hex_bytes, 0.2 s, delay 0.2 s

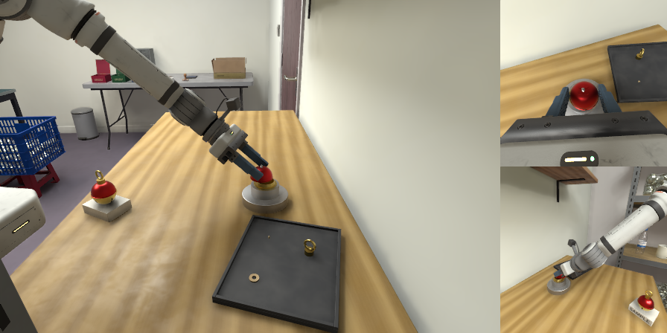R 19 309 632, 75 63 -20, -25 0 -97, 51. Camera 1272, -1 43 90, 100 1 0

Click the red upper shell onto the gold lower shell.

7A47FF857800800800A3A
